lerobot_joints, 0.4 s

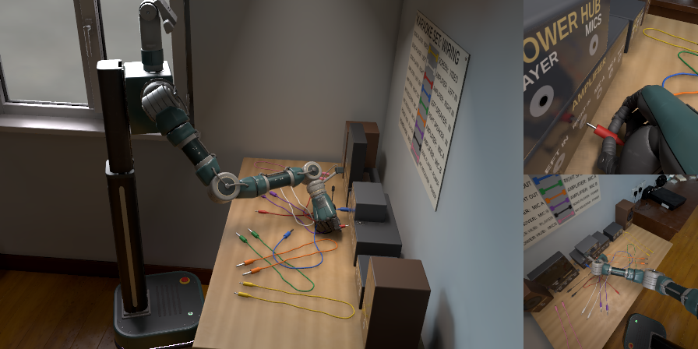R joints 32 29 -24 70 -10 -87 127, 632 -411 799, 48 -14 -87, -28 -96 0, 0, tips 19 36 106, 19 56 108, 6 45 63, -10 44 55, -22 42 50. Torso joints 709. Base. Camera -11 -1751 1767, 23 86 -46, 97 -24 2
{"j1.pos": 31.9, "j2.pos": 28.5, "j3.pos": -23.6, "j4.pos": 70.4, "j5.pos": -10.1, "j6.pos": -86.6, "j7.pos": 126.7, "grip.pos": 0, "thumb_x.pos": 18.7, "thumb_y.pos": 36.1, "thumb_z.pos": 105.9, "index_x.pos": 18.6, "index_y.pos": 55.7, "index_z.pos": 108.1, "middle_x.pos": 6.4, "middle_y.pos": 45.3, "middle_z.pos": 62.7, "ring_x.pos": -9.9, "ring_y.pos": 43.6, "ring_z.pos": 55.4, "little_x.pos": -21.8, "little_y.pos": 42.1, "little_z.pos": 50.3, "t1.pos": 708.8, "forward.pos": 0.0, "left.pos": 0.0, "turn_left.pos": 0.0}

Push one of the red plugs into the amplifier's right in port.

{"j1.pos": 32.9, "j2.pos": 28.5, "j3.pos": -23.4, "j4.pos": 69.7, "j5.pos": -10.0, "j6.pos": -86.6, "j7.pos": 126.0, "grip.pos": 0, "thumb_x.pos": 22.0, "thumb_y.pos": 55.1, "thumb_z.pos": 94.7, "index_x.pos": 23.8, "index_y.pos": 36.5, "index_z.pos": 93.1, "middle_x.pos": 6.4, "middle_y.pos": 45.9, "middle_z.pos": 61.9, "ring_x.pos": -10.1, "ring_y.pos": 43.9, "ring_z.pos": 55.3, "little_x.pos": -21.1, "little_y.pos": 41.3, "little_z.pos": 51.1, "t1.pos": 708.8, "forward.pos": -0.1, "left.pos": 0.0, "turn_left.pos": 0.0}
